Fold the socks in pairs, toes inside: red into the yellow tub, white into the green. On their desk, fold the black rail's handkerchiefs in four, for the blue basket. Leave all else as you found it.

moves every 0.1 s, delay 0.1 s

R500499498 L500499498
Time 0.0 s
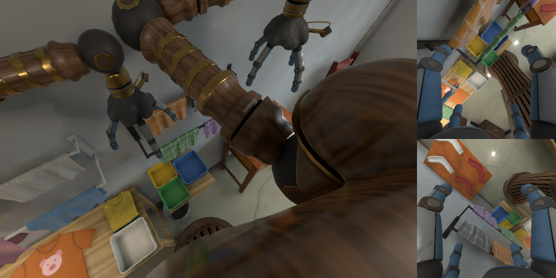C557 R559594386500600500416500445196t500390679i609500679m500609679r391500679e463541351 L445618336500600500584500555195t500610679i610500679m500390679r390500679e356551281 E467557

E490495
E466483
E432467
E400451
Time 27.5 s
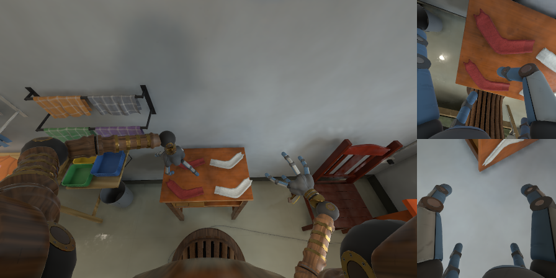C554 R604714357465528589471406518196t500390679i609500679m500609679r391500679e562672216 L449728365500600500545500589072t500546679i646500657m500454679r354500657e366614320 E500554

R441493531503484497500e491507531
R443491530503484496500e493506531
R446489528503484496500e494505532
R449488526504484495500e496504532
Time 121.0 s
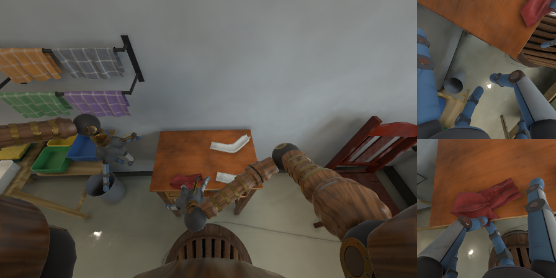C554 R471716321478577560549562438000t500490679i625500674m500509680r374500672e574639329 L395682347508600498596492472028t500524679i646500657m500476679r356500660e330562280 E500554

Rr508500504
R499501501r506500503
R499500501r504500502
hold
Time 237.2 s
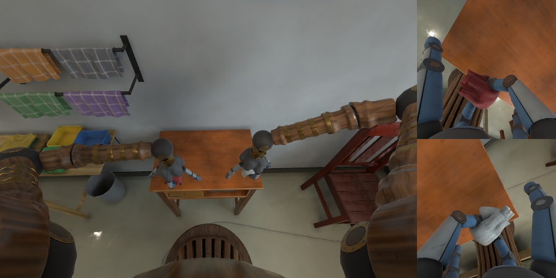C554 R552701342499600500524500403010t500484675i615500677m499513674r384500677e634571328 L455701335500600500505500600011t500509676i629500671m500479675r376500674e355611308 E500554

R494491495 L480491498
R494490494500502500500 L480491498
R494490494500502499500 L478490498499500501500
R494490494500502499500 L477490498
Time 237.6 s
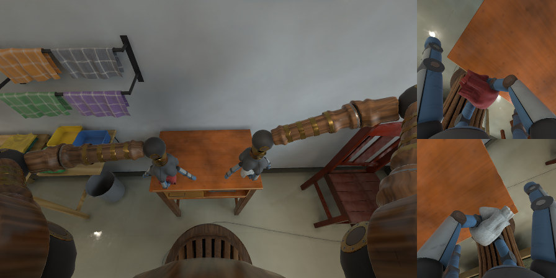C554 R550697340499600500522500402010t500484675i615500677m499513674r384500677e634569328 L448697334501600501505499600011t500509676i629500671m500479675r376500674e349606304 E500554

R494489494500502500500 L476489498
R493489493 L476489497
R493489493500502500500 L476489497
R493489494 L477490498
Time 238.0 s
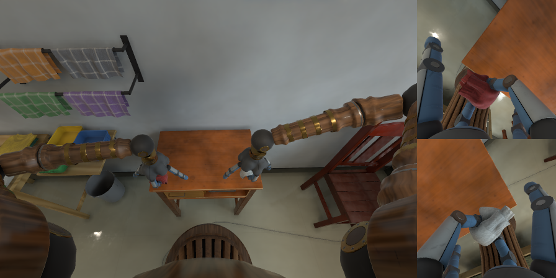C554 R548692337500600501520501402010t500484675i615500677m499513674r384500677e634567328 L438692332500600500506500600011t500509676i629500671m500479675r376500674e342599297 E500554

R494490494499502500500 L478491498
R495491495 L479491499
R495492495500501499500 L481492499
R495493496500501499500 L483493499
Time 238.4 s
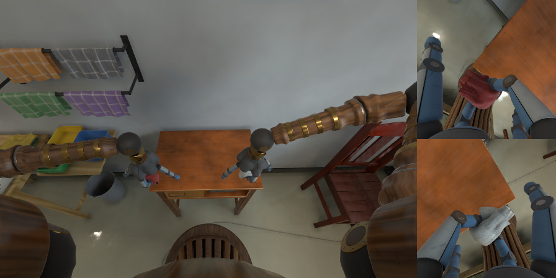C554 R545687334500600500517500401010t500484675i615500677m500513674r384500677e634565328 L429687331500600500506500600011t500509676i629500671m500479675r376500674e336592290 E500554

R496496498 L489496500
Le500501500
hold
hold
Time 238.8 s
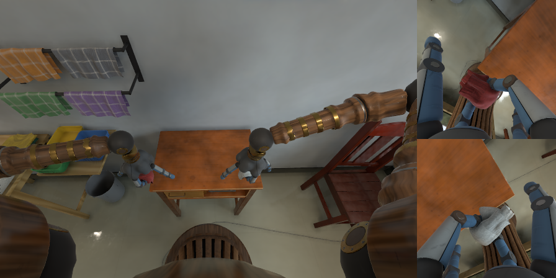C554 R544685333500600500516500401010t500484675i615500677m500513674r384500677e633564329 L424685331500600500506500600011t500509676i629500671m500479675r376500674e334589286 E500554

hold
hold
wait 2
B500501500
B500502500
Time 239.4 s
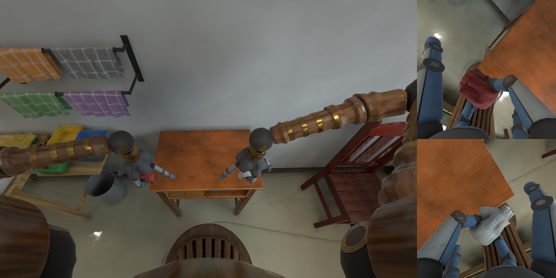C554 R544685333500600500516500401010t500484675i615500677m500513674r384500677e633564329 L424685331500600500506500600011t500509676i629500671m500479675r376500674e334589285 E500554

R499501501 B500503500
B500503500
B500504500
B500504500
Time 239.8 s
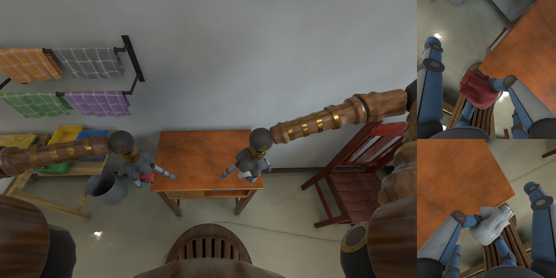C554 R544685333500600500516500401010t500484675i615500677m500513674r384500677e633564329 L424685331500600500506500600011t500509676i629500671m500479675r376500674e334589286 E500554

B500504500
B500504500
B500505499
B500505499
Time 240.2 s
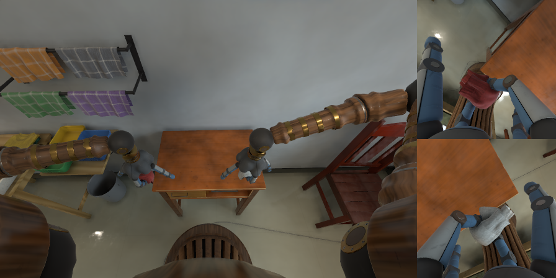C554 R545685333500600500516500401010t500484675i615500677m500513674r384500677e634564328 L425685331500600500505500600011t500509676i629500671m500479675r376500674e335589285 E500554

B500506499
B500506499
B501507499
B501508499
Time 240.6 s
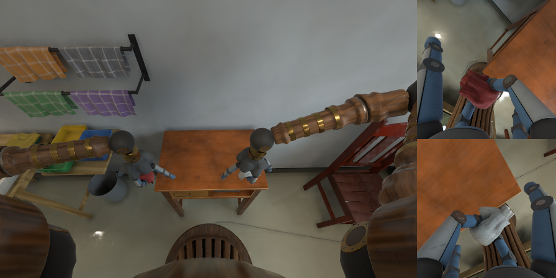C554 R546685332500600500516500401010t500484675i615500677m500513674r384500677e636564327 L426685330500600500505500600011t500509676i629500671m500479675r376500674e336589285 E500554

B501509499
B501510500
L500499497 B502511500
B502511500
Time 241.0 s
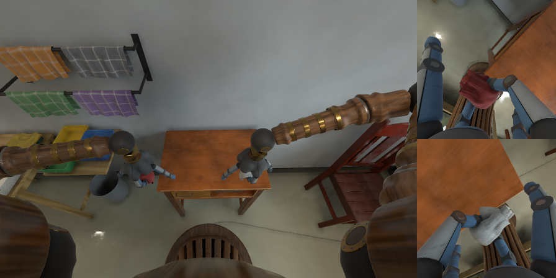C554 R546685331500600500516500401010t500484675i615500677m500513674r384500677e637563326 L426685329500600500506500600011t500509676i629500671m500479675r376500674e337589284 E500554

B501511500
B501511500
B500511500
B500511500
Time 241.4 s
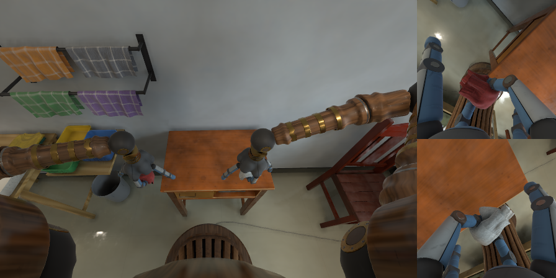C554 R546685331500600500516500401010t500484675i615500677m500513674r384500677e637563326 L426685329500600500506500600011t500509676i629500671m500479675r376500674e337589284 E500555

B500511500
B500511500
B500511500
B500511500
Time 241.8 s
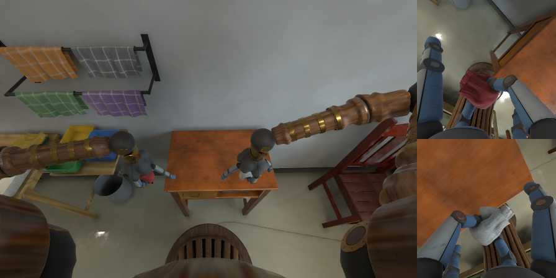C554 R546685331500600500516500401010t500484675i615500677m500513674r384500677e637563326 L426685329500600500506500600011t500509676i629500671m500479675r376500674e337589284 E500554

B500511500
B500511500
B500510500
B500510500
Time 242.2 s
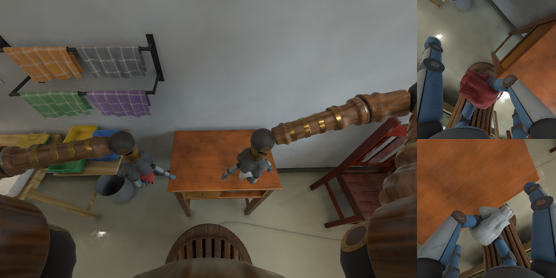C554 R546685331500600500516500401010t500484675i615500677m500513674r384500677e637563326 L426685329500600500506500600011t500509676i629500671m500479675r376500674e337589284 E500554

B500510500
B500510500
B500510500
B500510500
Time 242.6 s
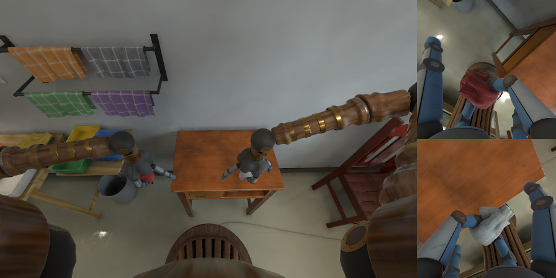C554 R546685331500600500516500401010t500484675i615500677m500513674r384500677e637563326 L426685329500600500506500600011t500509676i629500671m500479675r376500674e337589284 E500554

B500510500
B500509500
B500508500
B500508500
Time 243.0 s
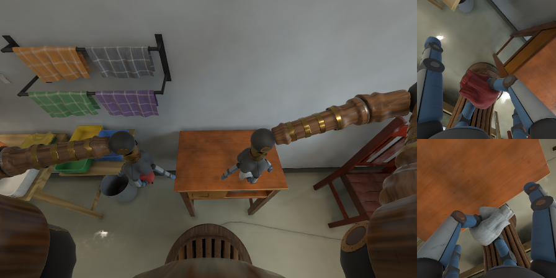C554 R546685331501600500516500401010t500484675i615500677m500513674r384500677e637563326 L426685329500600500506500600011t500509676i629500671m500479675r376500674e337589284 E500554

B500508500
B500507500
B500506500
B500506500
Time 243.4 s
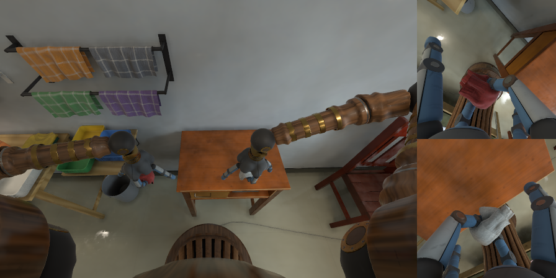C554 R546685331501600500516500401010t500484675i615500677m500513674r384500677e637563326 L426685329500600500506500600011t500509676i629500671m500479675r376500674e337589284 E500554

B500506500
B500505500
B500504500
B500503500
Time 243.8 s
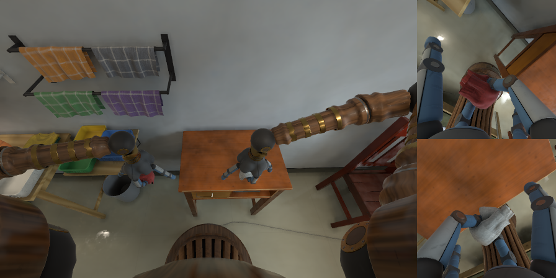C554 R546685331501600500516500401010t500484675i615500677m500513674r384500677e637563326 L426685329500600500506500600011t500509676i629500671m500479675r376500674e337589284 E500554

B500503500
B500503500
hold
hold
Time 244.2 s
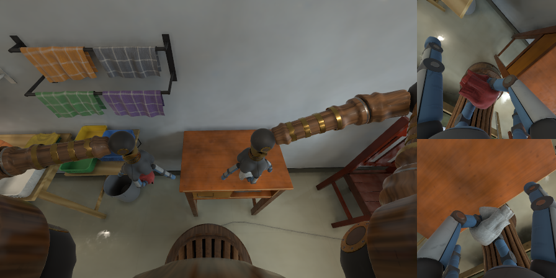C554 R546685331500600500516500401010t500484675i615500677m500513674r384500677e637563326 L426685329500600500506500600011t500509676i629500671m500479675r376500674e336589284 E500554

hold
B500501500
B500502500
B500503500
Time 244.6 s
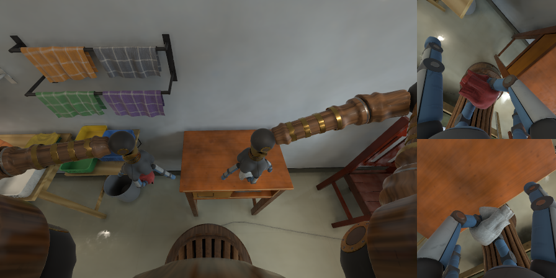C554 R546685331500600500516500401010t500484675i615500677m500513674r384500677e636563326 L426685329500600500506500600011t500509676i629500671m500479675r376500674e336589284 E500554

B500504500
B500506500
B500507500
B500507500
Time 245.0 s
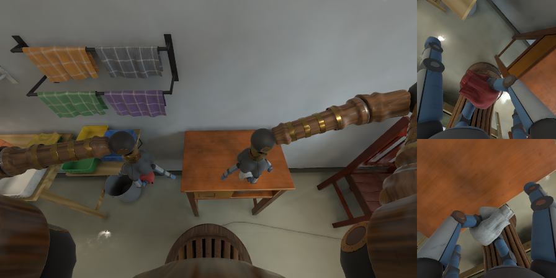C554 R546685331500600500516500401010t500484675i615500677m500513674r384500677e637563326 L426685329500600500506500600011t500509676i629500671m500479675r376500674e336589284 E500554

B500508500
B500509500
B500510500
B500510500
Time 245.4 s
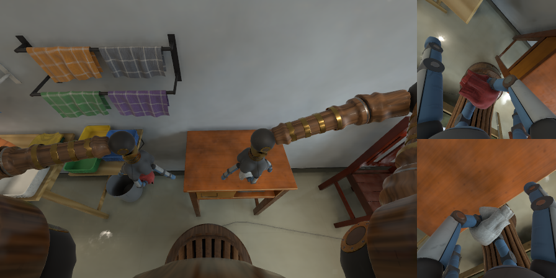C554 R546685331500600500516500401010t500484675i615500677m500513674r384500677e637563326 L426685329500600500506500600011t500509676i629500671m500479675r376500674e337589284 E500554

B500510500
B500510500
B500511500
B500510500
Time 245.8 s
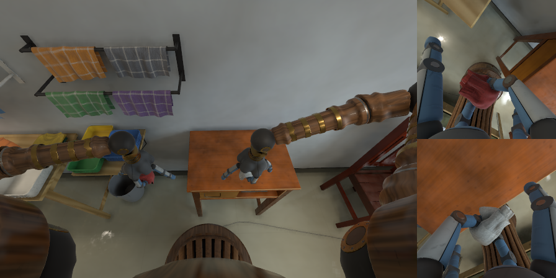C554 R546685331500600500516500401010t500484675i615500677m500513674r384500677e637563326 L426685329500600500506500600011t500509676i629500671m500479675r376500674e337589284 E500554

B500510500
B500509501
B500509500
B500508500
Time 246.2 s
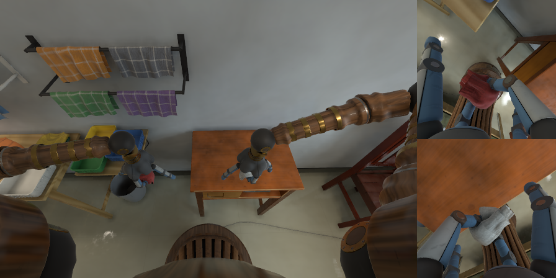C554 R546685331501600500516500401010t500484675i615500677m500513674r384500677e637563326 L426685329500600500506500600011t500509676i629500671m500479675r376500674e337589284 E500554

B500507500
B500505500
B500504500
B500504500
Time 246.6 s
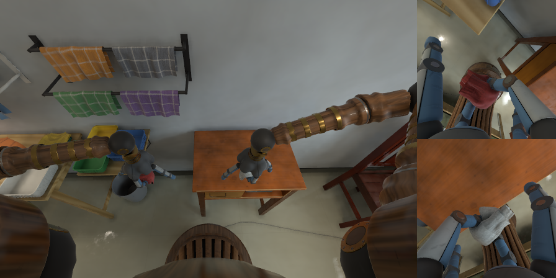C554 R546685331501600500516500401010t500484675i615500677m500513674r384500677e637563326 L426685329500600500506500600011t500509676i629500671m500479675r376500674e337589284 E500554

hold
hold
hold
B500502500
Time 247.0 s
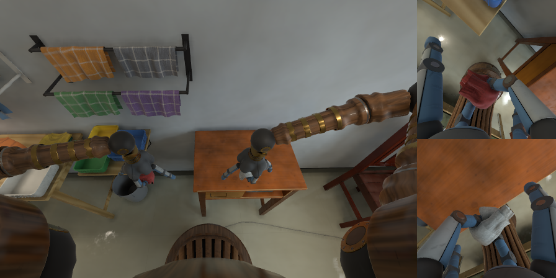C554 R546685331501600500516500401010t500484675i615500677m500513674r384500677e637563326 L426685329500600500506500600011t500509676i629500671m500479675r376500674e337589284 E500554

B500503500
B500504500
B500504500
B500506500
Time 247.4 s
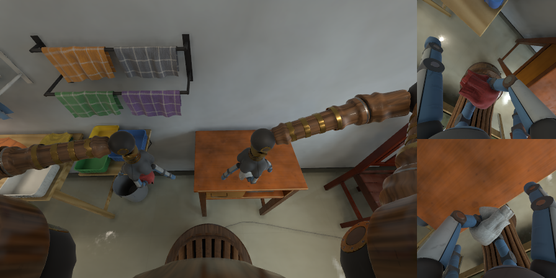C554 R546685331500600500516500401010t500484675i615500677m500513674r384500677e637563326 L426685329500600500506500600011t500509676i629500671m500479675r376500674e336589284 E500554

B500507500
B500507500
B500508500
B500509500
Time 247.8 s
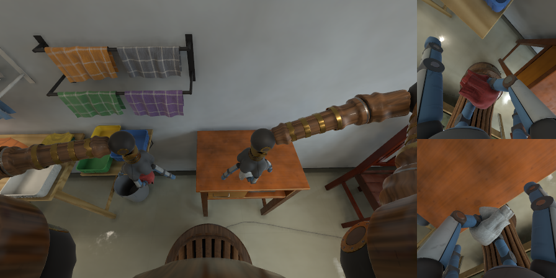C554 R546685331500600500516500401010t500484675i615500677m500513674r384500677e637563326 L426685329500600500506500600011t500509676i629500671m500479675r376500674e337589284 E500554

B500510500
B500510500
B500510500
B500510500
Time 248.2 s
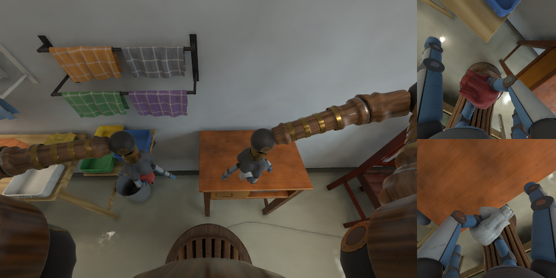C554 R546685331500600500516500401010t500484675i615500677m500513674r384500677e637563326 L426685329500600500506500600011t500509676i629500671m500479675r376500674e337589284 E500554

B500510500
B500510500
B500511500
B500511500
